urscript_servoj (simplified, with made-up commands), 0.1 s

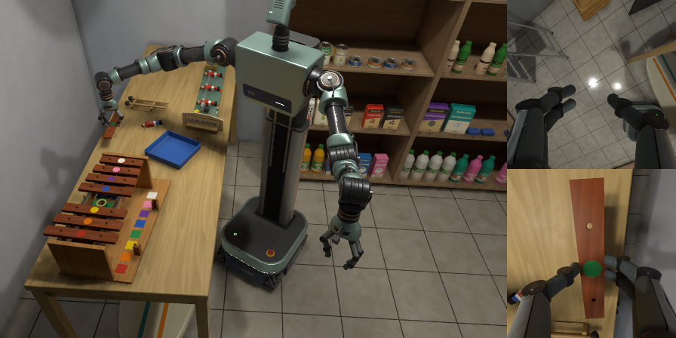R joints 0 69 55 73 -78 25, 344 -730 73, 0 0 -100, 53 -85 0, 31, tips 0 -23 145, 12 24 146, -12 24 146. L joints 62 33 56 16 -109 63, 632 544 307, 19 10 -98, -8 -99 -11, 45, tips 0 32 145, 12 -31 146, -12 -31 146. Torso joints 766. Base. Camera 1363 647 1260, -65 -36 -67, -53 85 5
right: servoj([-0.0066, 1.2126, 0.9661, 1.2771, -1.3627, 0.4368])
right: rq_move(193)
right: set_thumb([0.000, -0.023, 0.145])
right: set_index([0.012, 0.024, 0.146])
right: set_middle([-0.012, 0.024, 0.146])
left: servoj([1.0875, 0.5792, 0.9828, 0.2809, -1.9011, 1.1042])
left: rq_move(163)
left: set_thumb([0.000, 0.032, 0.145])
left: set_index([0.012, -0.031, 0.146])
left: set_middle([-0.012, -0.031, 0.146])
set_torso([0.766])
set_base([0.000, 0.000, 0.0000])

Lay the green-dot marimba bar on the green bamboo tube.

right: servoj([-0.0091, 1.2147, 0.9699, 1.2792, -1.3630, 0.4400])
right: rq_move(223)
right: set_thumb([0.000, -0.010, 0.141])
right: set_index([0.012, 0.013, 0.143])
right: set_middle([-0.012, 0.014, 0.143])
left: servoj([1.0896, 0.5790, 0.9765, 0.2797, -1.8977, 1.1023])
left: set_thumb([0.000, 0.031, 0.145])
left: set_index([0.012, -0.030, 0.146])
set_base([0.001, 0.001, 0.0027])
